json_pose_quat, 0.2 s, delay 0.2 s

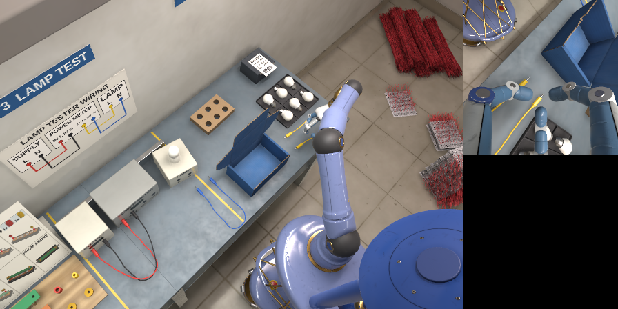R 479 -205 121, 0 59 -81, 87 41 29, 26, tips 0 -21 133, 18 11 133, -19 11 133. Base. Camera 68 539 1437, 33 -29 -90, -54 -84 7
{"arm": {"position": [0.479, -0.205, 0.121], "rotation": [0.155, -0.476, -0.824, -0.266], "gripper": 0.026, "thumb": [0.000, -0.021, 0.133], "index": [0.018, 0.011, 0.133], "middle": [-0.019, 0.011, 0.133]}, "base": [0.000, 0.000, 0.000]}

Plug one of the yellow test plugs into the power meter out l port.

{"arm": {"position": [0.488, -0.241, 0.071], "rotation": [0.162, -0.427, -0.853, -0.253], "gripper": 0.027, "index": [0.019, 0.010, 0.132]}}
